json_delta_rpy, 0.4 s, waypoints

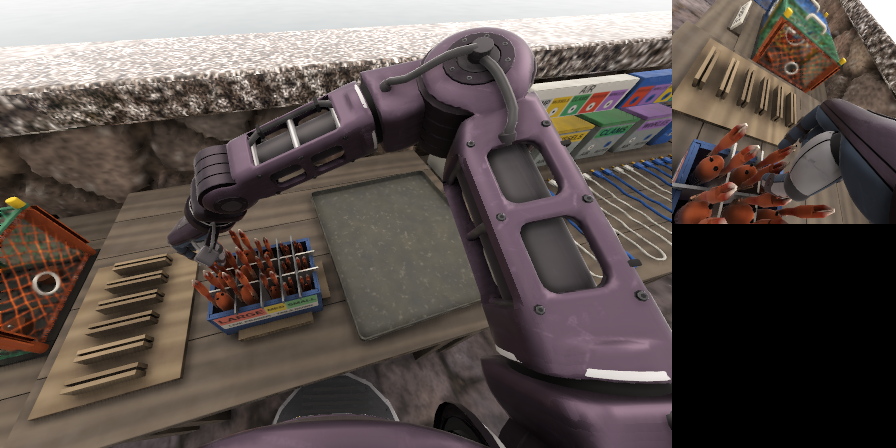R 340 217 178, 0 0 -100, 15 99 0, 17, tips 13 18 104, 12 59 105, 6 37 54, -9 35 48, -18 35 44. Base. Head -1 50. Camera 128 -3 522, 64 -2 -77, -3 -100 0

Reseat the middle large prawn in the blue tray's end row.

{"arm": {"position": {"x": 0.1, "y": 0.4, "z": 4.2}, "grip": 0.03, "thumb": {"thumb_x": 0.0, "thumb_y": 7.3, "thumb_z": -1.5}, "index": {"index_x": 0.9, "index_y": -6.6, "index_z": -1.3}, "middle": {"middle_x": 0.0, "middle_y": 0.0, "middle_z": 0.7}, "ring": {"ring_x": -0.2, "ring_y": 0.1, "ring_z": -0.1}, "little": {"little_x": 0.3, "little_y": 0.0, "little_z": -0.2}}, "base": {"forward": -0.2, "left": 0.1, "turn_left": 0.0}}
